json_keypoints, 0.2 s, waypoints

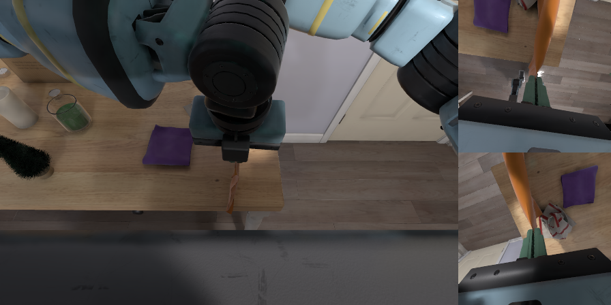R 558 -24 1020, -2 -1 -100, 9 100 -1, 2. L 355 -12 1019, 12 -1 -99, -8 -100 0, 2. Base. Head 0 58. Camera 164 0 1337, 53 0 -85, 0 -100 0
{"right": {"points": [560.0, -23.4, 1139.5, 557.0, -35.5, 1019.6, 559.0, -13.4, 1019.4]}, "left": {"points": [340.6, -10.7, 1138.2, 354.5, -23.3, 1019.2, 356.4, -1.1, 1019.1]}, "base": [0.0, 0.0, 0.000], "head": [-0.001, 1.018]}

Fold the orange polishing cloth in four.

{"right": {"points": [561.0, -46.5, 1115.3, 558.1, -57.8, 995.4, 559.8, -37.9, 995.2]}, "left": {"points": [339.6, -42.0, 1113.6, 354.2, -56.4, 994.9, 354.9, -36.4, 994.2]}, "base": [0.0, 0.3, 0.000]}
